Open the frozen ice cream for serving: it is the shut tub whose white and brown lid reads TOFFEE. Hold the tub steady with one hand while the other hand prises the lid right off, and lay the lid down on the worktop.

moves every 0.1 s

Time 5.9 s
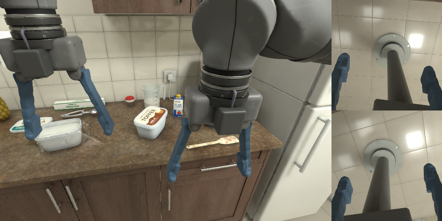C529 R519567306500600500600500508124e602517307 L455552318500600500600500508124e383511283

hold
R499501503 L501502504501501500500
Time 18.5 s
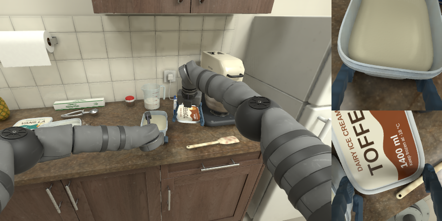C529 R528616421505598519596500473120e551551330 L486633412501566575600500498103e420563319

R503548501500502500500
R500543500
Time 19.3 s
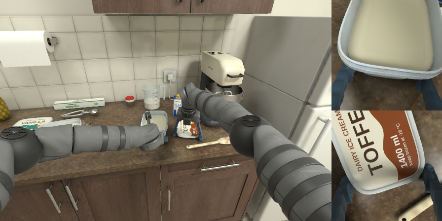C529 R528636421505598518596500472120e550564330 L486633412501566575600500498103e420563319

R500500500
hold
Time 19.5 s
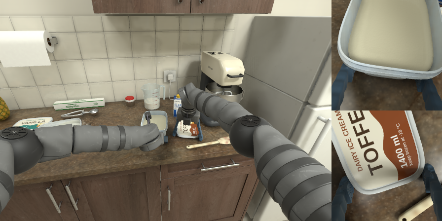C529 R528636421505598519596500472120e550564330 L486633412501566575600500498103e420563319

hold
R500500500500500500510 L500499500500500500521
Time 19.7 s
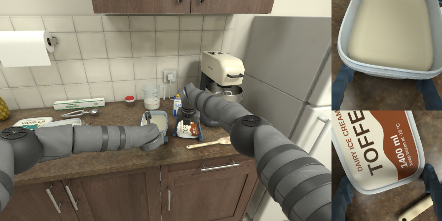C529 R528636421505598519596500472120e551564330 L486633412501566575600500498103e420563319

hold
R500500500
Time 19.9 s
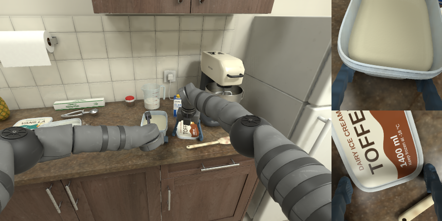C529 R528636421505598519596500472124e551564330 L486633413501566575600500498105e420563319

hold
hold
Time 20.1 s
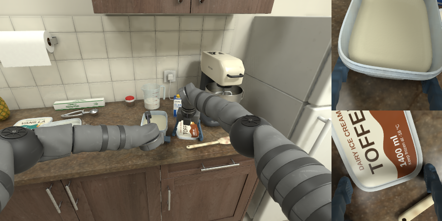C529 R528636421505598519596500472124e551564330 L486633413502566575600500498124e420563319

hold
R500499500 L499501499
R499496499 L500499496
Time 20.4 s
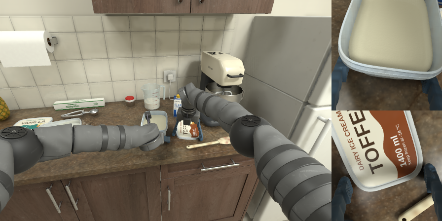C529 R528636421505598519596500472124e551564330 L486633412501566575600500498124e420563319

R499492497 L500496492
R499483496 L500491486
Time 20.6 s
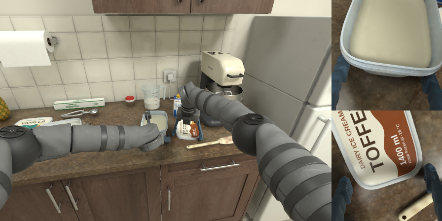C529 R528634421505598519596500472124e552563330 L486632411501566575600500498124e419563319

R500475496 L500486480
R499464497 L500478475
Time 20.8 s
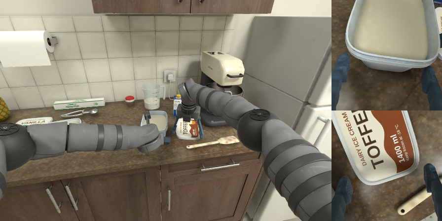C529 R528629420505598519596500472124e554560330 L486629407502566575600500498124e417560318

R500455497 L500468473
R500447495e507473498 L500457476500500500500
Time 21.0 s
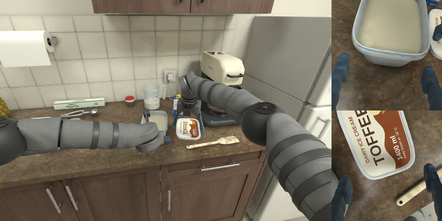C529 R527621420505598519596500472124e556555330 L486623402502566575600500498124e415556317

R502442491 L500448480
R504445485 L500446485
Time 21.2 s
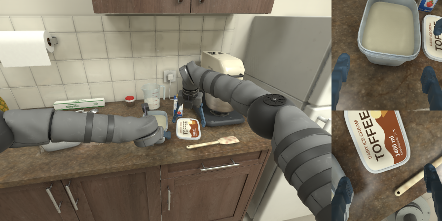C529 R528611418505598519596500472124e558550330 L486614399502565576600500498124e412550316

R506452481 L500451488
R505466481 L500462492
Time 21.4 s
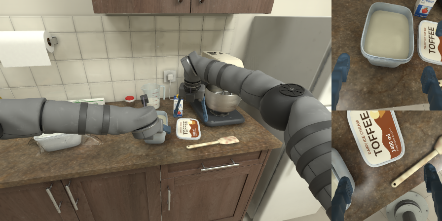C529 R529602415505598519596500472124e563544329 L486605397502565576600500497124e411543315

R504479485 L500474496
R502490490 L500486498
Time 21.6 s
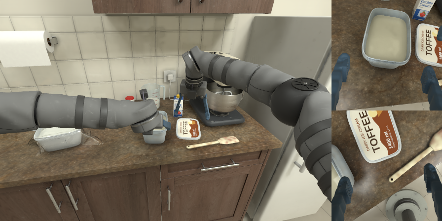C529 R529599412505598519596500472124e568540328 L486601396502566575600500497124e411540314

hold
hold
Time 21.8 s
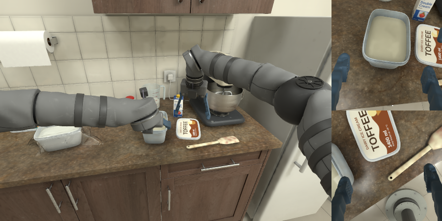C529 R530598411505598519596500472124e569539327 L486600396502566575600500498124e410539314

hold
R500500500
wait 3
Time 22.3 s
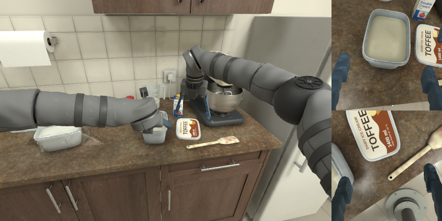C529 R530598411505598519596500472124e569539327 L486600396502566575600500498124e411539314

L500501500
hold
hold
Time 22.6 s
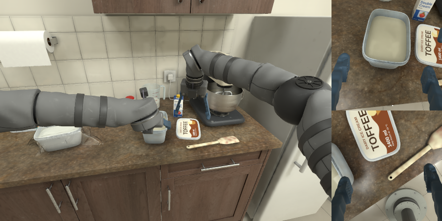C529 R530598411505598519596500472124e569539327 L486601396502566575600500498124e411539314

hold
hold
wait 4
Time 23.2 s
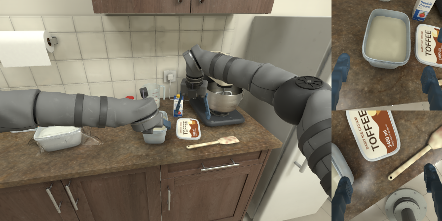C529 R530598411505598519596500472124e569539327 L486601396502566575600500498124e411539314

hold
hold
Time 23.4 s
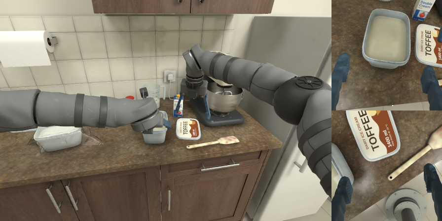C529 R530598411505598519596500472124e569539327 L486601396502566575600500498124e411539314

hold
hold
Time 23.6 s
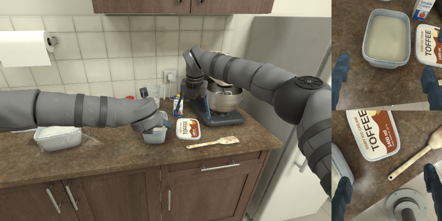C529 R530598411505598519596500472124e569539327 L486601396502566575600500498124e411539314

hold
hold
